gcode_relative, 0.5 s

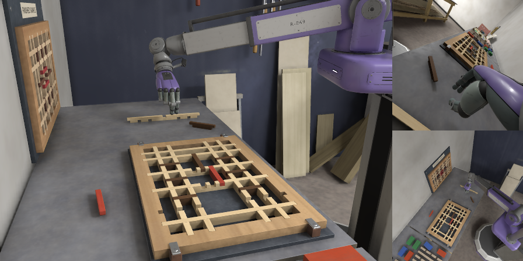R 658 -9 863, 0 1 -100, -35 94 1, 22, tips 15 29 121, 23 66 123, 6 66 123, -8 31 78, -18 32 70. Base. Camera 519 1143 1202, 5 -94 -34, -100 -5 0

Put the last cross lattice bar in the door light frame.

G91 G1 X18.6 Y-61.8 Z-20.2 A-0.3 B0.1 C-0.1 S22.1
